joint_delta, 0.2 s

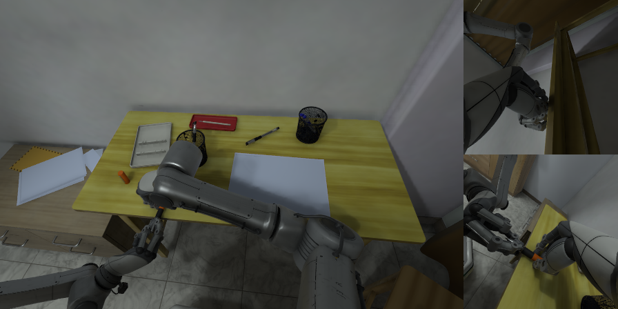R joints 43 23 -61 114 54 -68 -6, 471 90 16, 0 0 -100, 2 100 0, 9, tips 16 35 135, 26 60 135, 5 60 135, -12 60 132. L joints 5 45 -67 101 -124 -49 82, 412 91 6, 100 -6 0, 6 90 -44, 3, tips 17 -41 134, 26 -58 135, 6 -62 134, -11 -45 61. Torso joints 652. Base. Camera 199 -199 627, 61 14 -78, 16 -99 -6

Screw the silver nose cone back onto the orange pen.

R498500499496500504497491t508547476i494477489m500487493r500496499 L469522544565562655289497t500480492i498511496m500508497r500499500 B500500500
